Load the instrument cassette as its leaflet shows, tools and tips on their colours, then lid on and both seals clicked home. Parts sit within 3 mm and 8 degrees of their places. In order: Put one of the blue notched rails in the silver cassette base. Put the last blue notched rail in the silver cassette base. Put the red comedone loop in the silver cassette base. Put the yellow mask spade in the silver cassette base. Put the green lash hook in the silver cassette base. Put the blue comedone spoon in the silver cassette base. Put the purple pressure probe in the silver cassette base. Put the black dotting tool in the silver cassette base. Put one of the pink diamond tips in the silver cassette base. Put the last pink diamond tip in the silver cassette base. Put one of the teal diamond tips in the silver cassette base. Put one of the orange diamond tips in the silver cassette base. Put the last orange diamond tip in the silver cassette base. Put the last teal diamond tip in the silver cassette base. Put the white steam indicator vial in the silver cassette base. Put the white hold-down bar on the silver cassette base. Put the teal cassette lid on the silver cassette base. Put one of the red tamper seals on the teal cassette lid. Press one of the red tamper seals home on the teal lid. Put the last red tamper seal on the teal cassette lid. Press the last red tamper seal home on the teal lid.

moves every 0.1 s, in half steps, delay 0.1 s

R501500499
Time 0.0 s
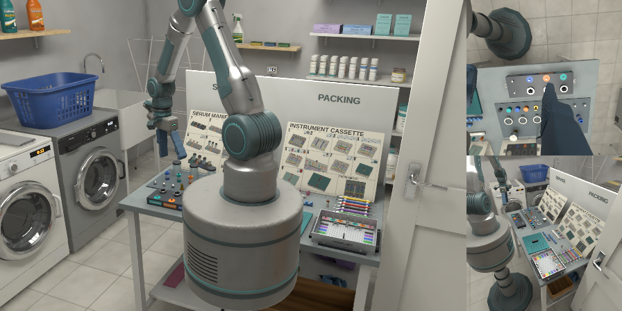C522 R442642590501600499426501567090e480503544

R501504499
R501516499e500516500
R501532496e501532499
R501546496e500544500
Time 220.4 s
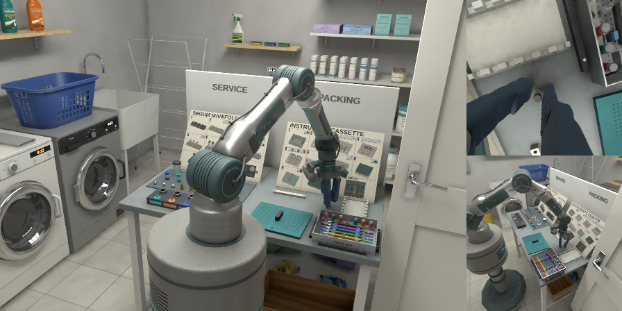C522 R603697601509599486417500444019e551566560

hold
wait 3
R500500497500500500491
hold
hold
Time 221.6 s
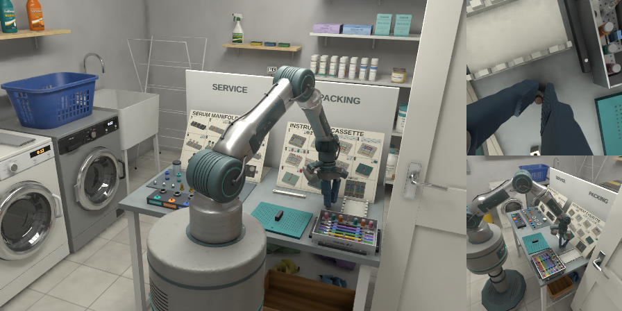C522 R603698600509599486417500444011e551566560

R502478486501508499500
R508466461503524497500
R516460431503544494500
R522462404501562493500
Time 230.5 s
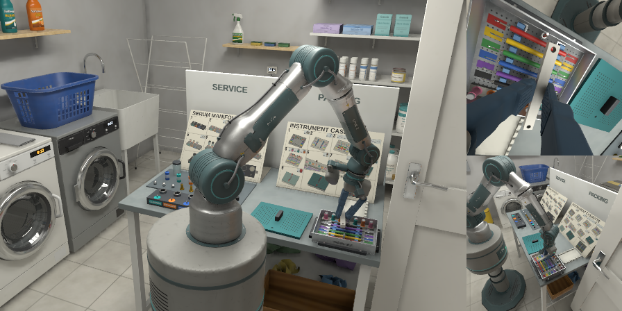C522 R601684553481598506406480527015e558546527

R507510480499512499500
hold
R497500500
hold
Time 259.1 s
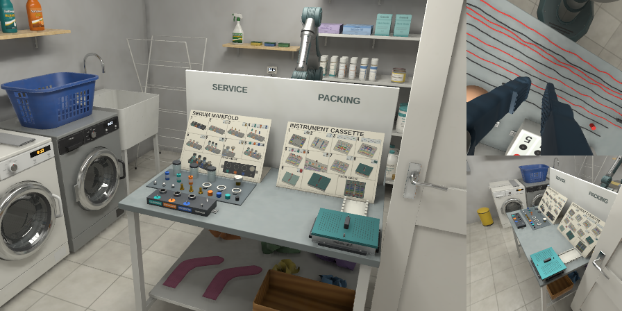C522 R599669790500600501599500483022e616526842

B506559498
B505555498
B505552498
B505548498
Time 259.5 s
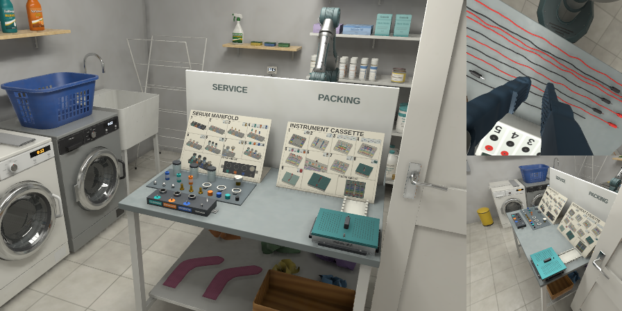C522 R622669783500600501598500483022e640526834

B504543498
B503539499
B503535499
B503530499
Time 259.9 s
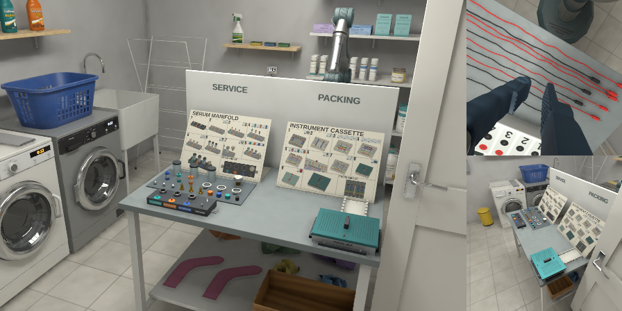C522 R639669778500600501598500482022e657526828

B503524499
B502519499
B501515499
B501510500
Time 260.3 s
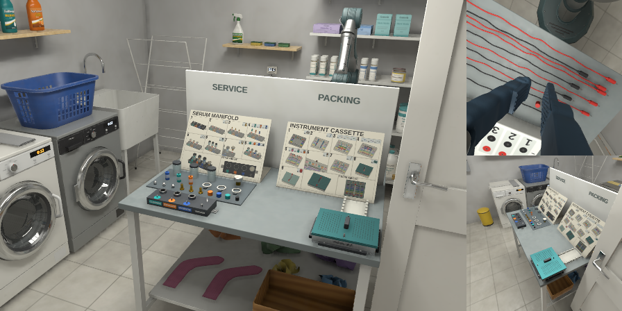C522 R648669775500600501598500482022e668526825

hold
hold
hold
hold
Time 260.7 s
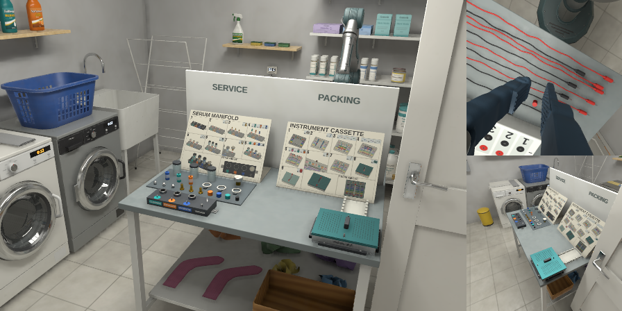C522 R649669774500600501598500482022e670526824

R505506480496502499496
R509512451494502497500
R513518420490504496500
R519524399486506495500
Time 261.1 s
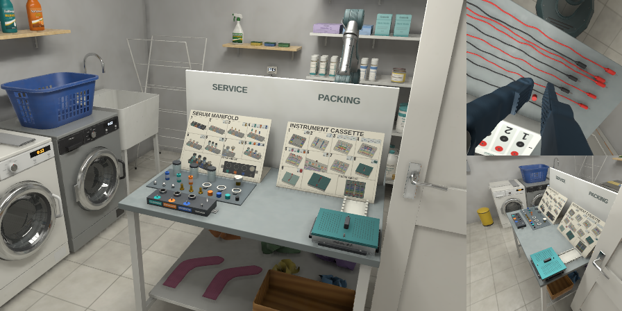C522 R650670767501600498598498481019e670528821

R523526386483506492500
R522526380481506494500
R521526379481506494500
R521526379481506494500
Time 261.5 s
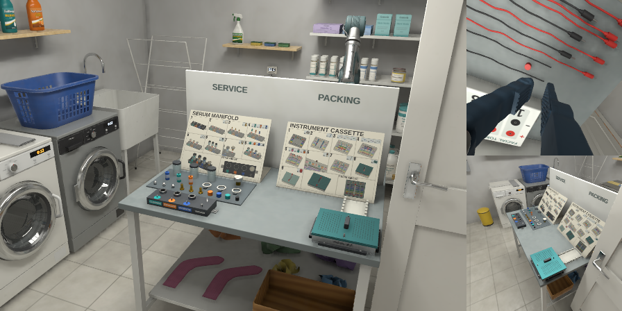C522 R654676742505599487597492477018e669536808

R519526377480506495500
R521526379480506495500
R521526379478506494500
R519526377478506494500
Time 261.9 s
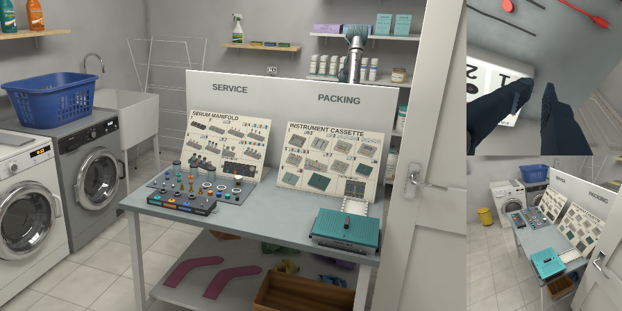C522 R658682716508596475595485474018e669547795

R519524377480506495500
R521524379480506495500
R520526383480506495500
R519528393481506497500
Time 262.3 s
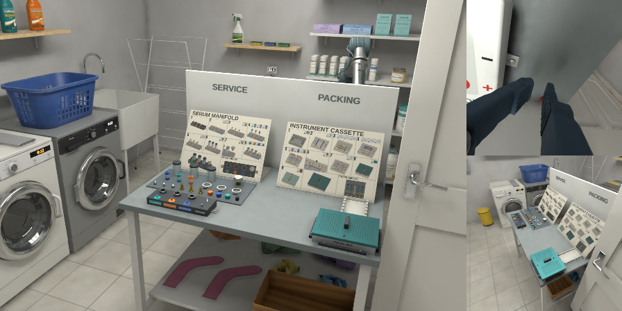C522 R662687690510592462594479472018e670560784

R514528421486504498500
R508526453489502498500
R503514479
hold
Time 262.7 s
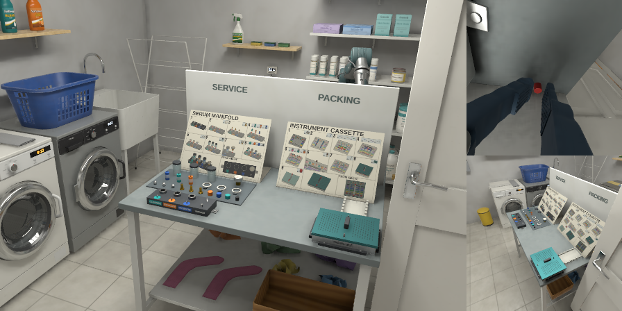C522 R665693675511589455592475472018e671573776

hold
hold
hold
hold
hold
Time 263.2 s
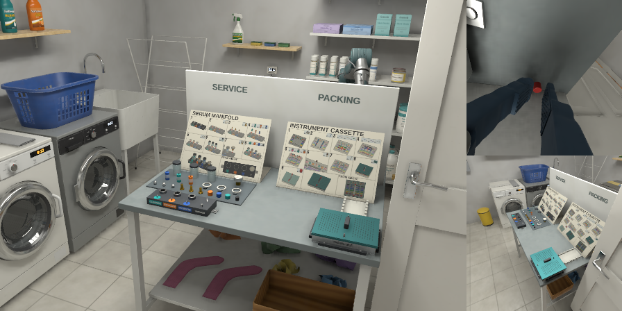C522 R665693675510588454592474472018e671574776

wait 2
R498508493
R498516485
R499522480
R500518482500502500500
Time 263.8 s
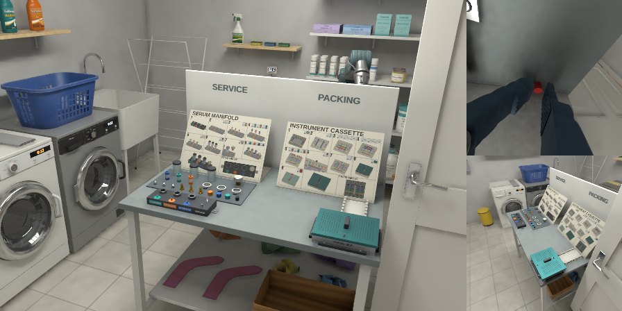C522 R664695673511588454592474472018e671577775

R501512490
hold
hold
hold
R500504500
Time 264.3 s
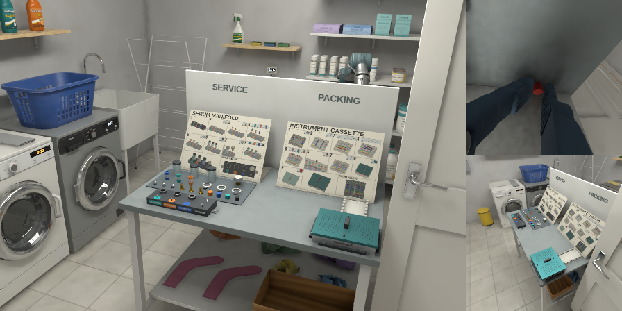C522 R664697670510588454592474471018e671580773

R500508497500498500500
R500510497
R499508499
R500504500
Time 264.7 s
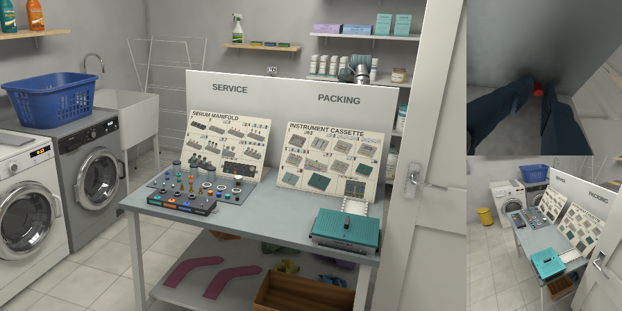C522 R664699670511588454592474472018e671582773

hold
hold
hold
R499500501499500501494
hold
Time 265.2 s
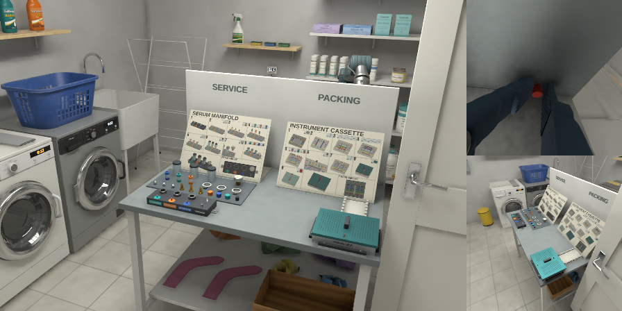C522 R664699669511588454592474472018e671583772

R501500501
hold
R502498504
R502494513
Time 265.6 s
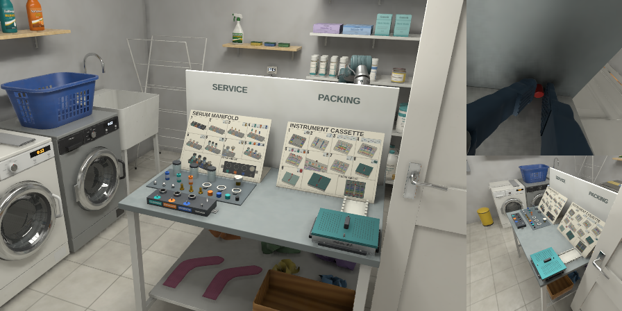C522 R664699669510588454593475472014e671583772

R507494525
R513496539
R518500549
R518500551
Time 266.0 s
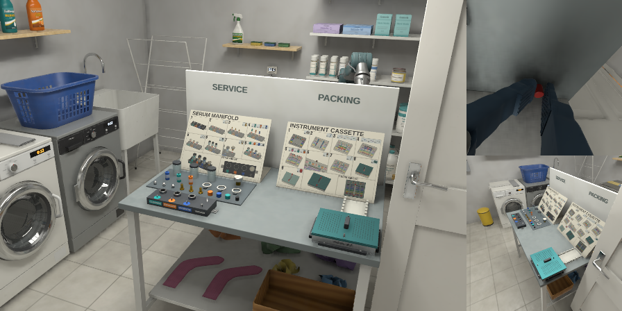C522 R666698674510588454593475472014e672578774

R517500550
R515500543
R512500532
R504502517
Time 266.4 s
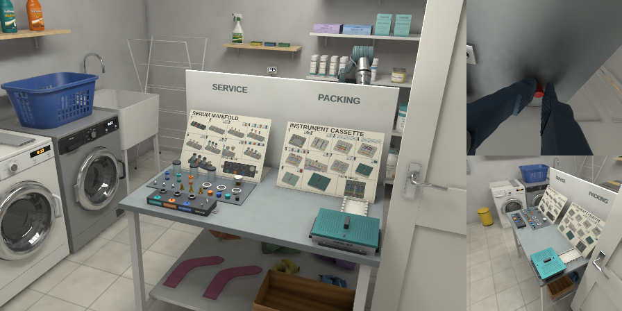C522 R670698683510588453593475472014e674571777

hold
R500502503
hold
hold
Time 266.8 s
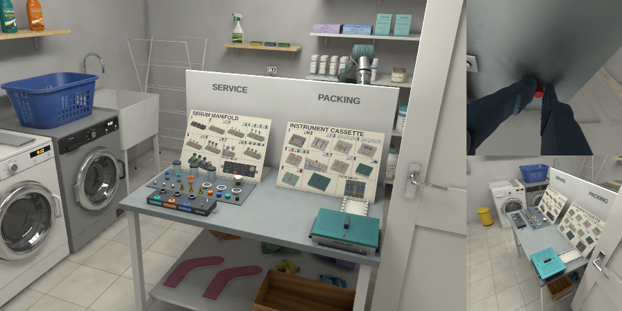C522 R670698685510588454593475472014e674570778

R500502503
R500506503
hold
hold
hold
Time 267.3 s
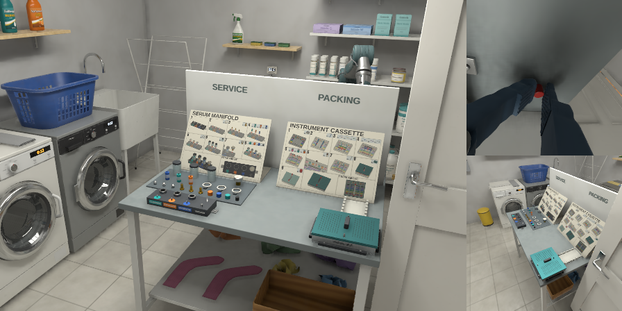C522 R670699685510588454593475472014e674570777

R500500500500500500508
hold
R500500503
hold
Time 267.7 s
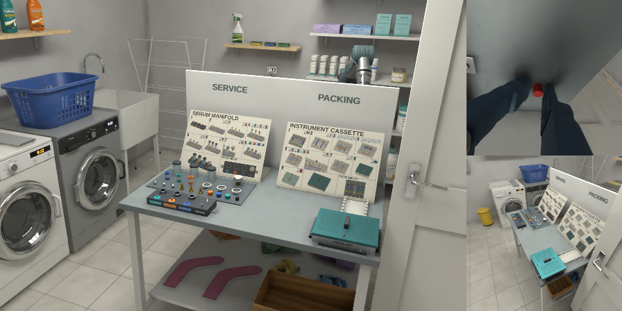C522 R670699685510588454593475472022e674570777

R500492506
R499480513
R503474511506500500500
R504482504514498499500
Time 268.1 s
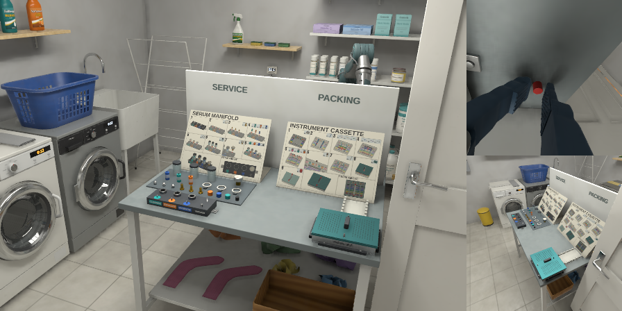C522 R670696687510588454593475472022e674568778

R503490497521498500500
R501494499528500501500
R503494497538500502500
R503496494545500503500
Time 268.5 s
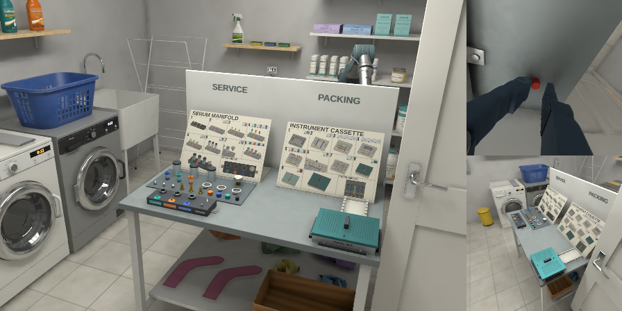C522 R671694686510595471593480468022e675570778

R500500494540500504500
R500502497528500501500
R500502503516500501500
R500502503
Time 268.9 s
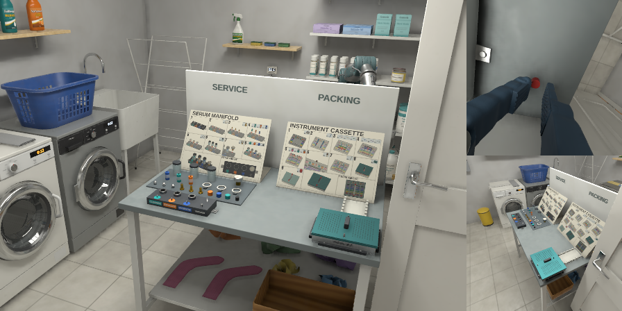C522 R671694685508600496593491464022e676583771

hold
hold
R497518503
R496534504499498499500
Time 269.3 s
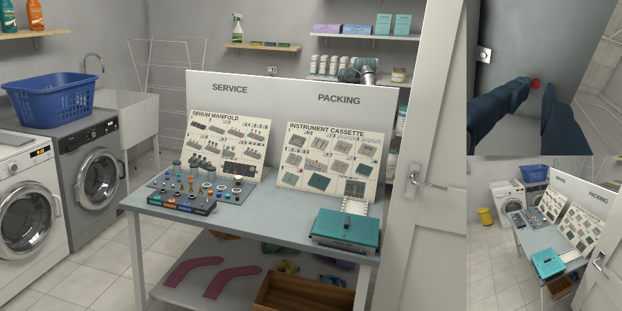C522 R671694685508600497593492464022e676585771

R495536506
R496526504
R497514503
hold
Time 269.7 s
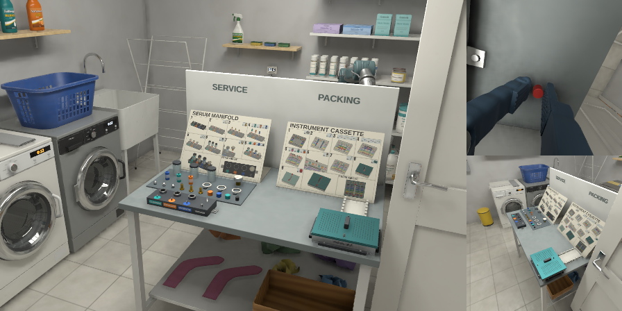C522 R670701686509600497593491465022e675589770

hold
hold
R500502503499500501490
hold
hold
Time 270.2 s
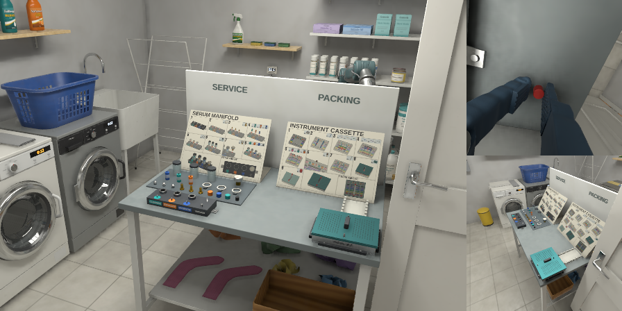C522 R670701686508600496593491465022e675589770

hold
hold
hold
R500496503
R500490503
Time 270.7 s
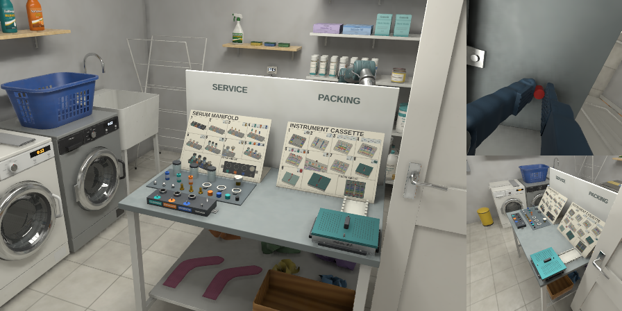C522 R670701686508600496593491465015e675589770

R501476514500498500500
R503464538500492500500
R506456568501482501500
R509454597502476504500
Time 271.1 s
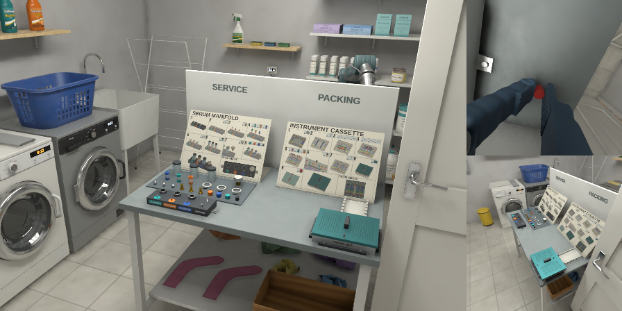C522 R670695691508600496595491469015e676582772

R510456614502472504500
R510458620503470503500
R510460620504470504500
R510460620503470506500
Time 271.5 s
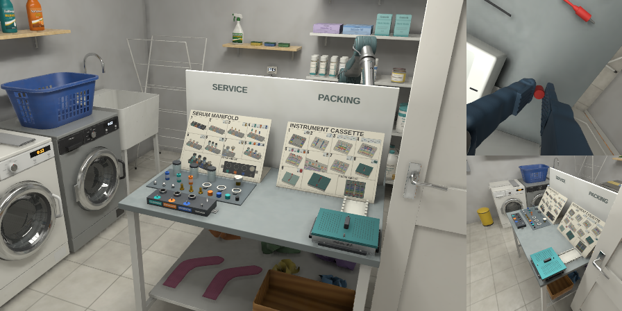C522 R672686714506600498599494490015e677559783

R510458620502470504500
R510460620503470503500
R512460618503470503500
R512460618502470504500
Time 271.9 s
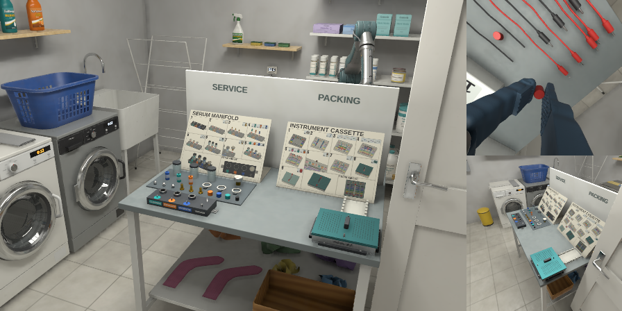C522 R675677739503600499599497512015e680541799

R510462617502472504500
R510466614502472504500
R510478596503476503500
R506494568503482503500
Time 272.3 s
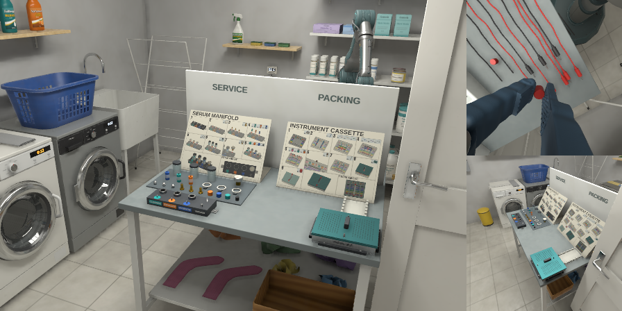C522 R677669763501600499595500532015e682528817

R503504538501490501500
hold
hold
hold
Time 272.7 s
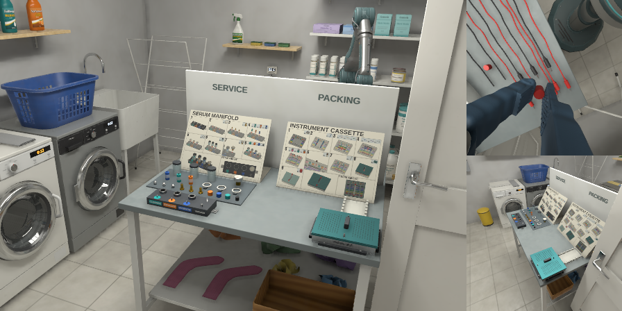C522 R678669770500600499593500538015e683525823

hold
hold
B500497500
B500492499
B499486497
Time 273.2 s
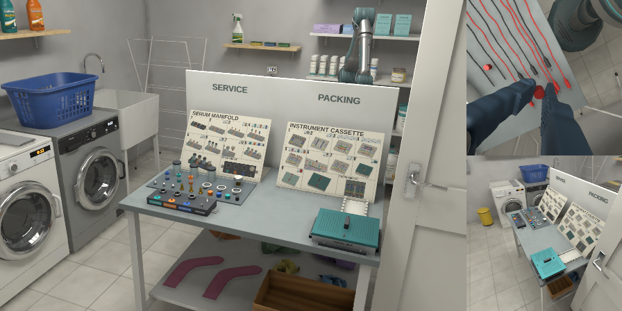C522 R678669770500600500593500538015e683525823

B498481496
R499500504 B498475496
B498470495
B498464493
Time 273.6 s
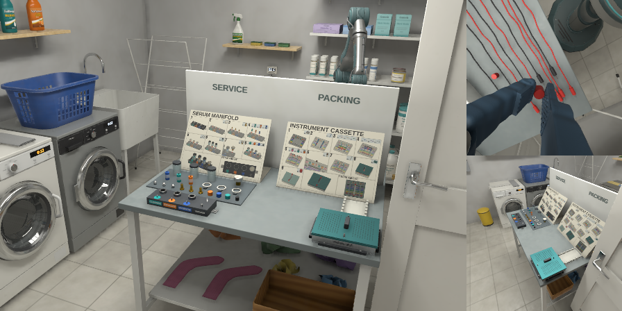C522 R669669773500600500593500537015e675525825

B498459492
B497454492
B497450491
B496446490
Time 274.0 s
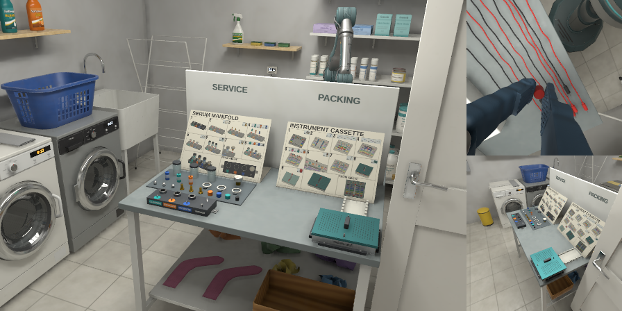C522 R651669778500600500594500535015e658525830

B496442490
B496438489
B496435488
B495432488
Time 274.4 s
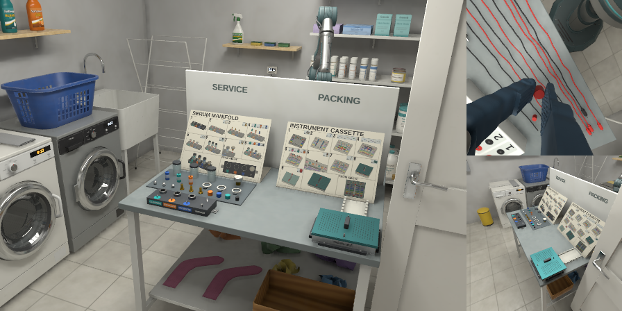C522 R624669787500600500595500532015e633525839

B495429488
B495428487
B495426487
B495425487
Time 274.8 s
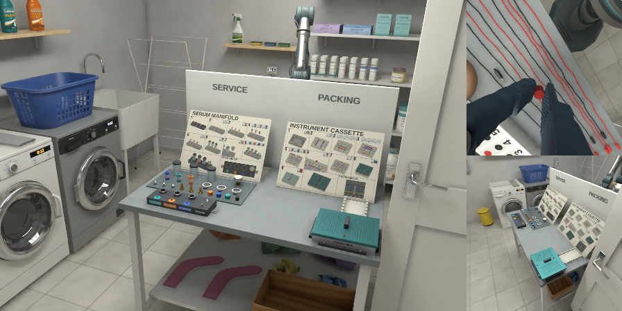C522 R592669798500600500596500528015e603525850

B495425486
B494425486
B494425486
B495425487
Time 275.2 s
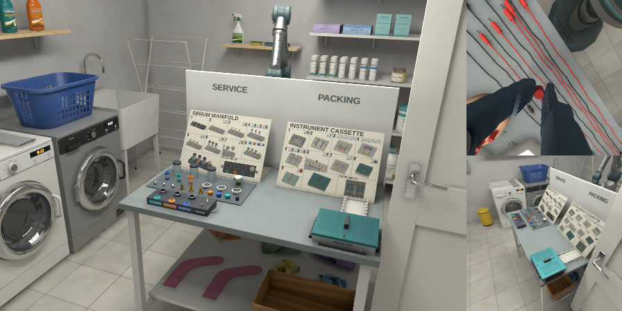C522 R559669812500600500597500524015e571525863

B495427487
B495428487
B495430487
B495433488
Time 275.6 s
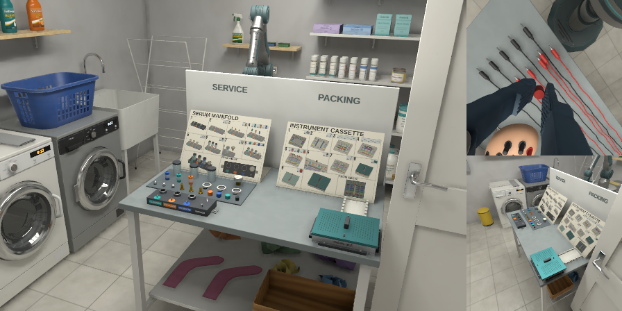C522 R527669827500600500598500521015e541525877

B496436489
B496439489
B496443490
B496447491
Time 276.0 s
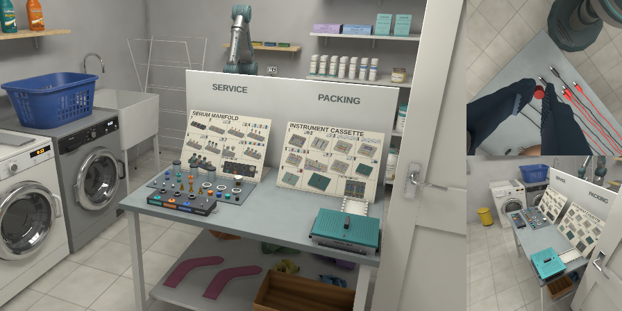C522 R498669840500600500599500517015e515525891

B497451491
B497456492
B498461493
B498466494
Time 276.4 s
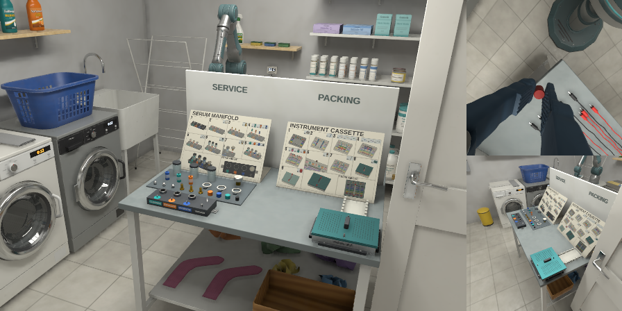C522 R477669852500600500599500515015e495525902

B498471495
B498476496
B499482497
B499488498
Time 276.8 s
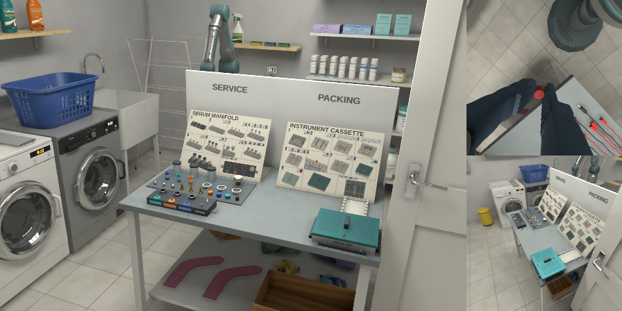C522 R465669859500600500599500513015e483525909

B500494499
hold
hold
hold
